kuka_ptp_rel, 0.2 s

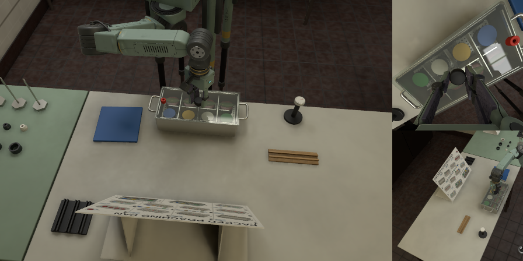R joints 24 111 -68 119 -61 98 118, 506 249 107, 0 -1 -100, -29 -96 1, 32. Torso joints 609. Base. Camera 1162 516 933, -53 -22 -82, -39 92 0

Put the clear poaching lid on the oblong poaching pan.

PTP_REL {A1 -0.06, A2 0.19, A3 0.20, A4 0.54, A5 0.31, A6 -0.19, A7 0.64}
GRIP(26.7)
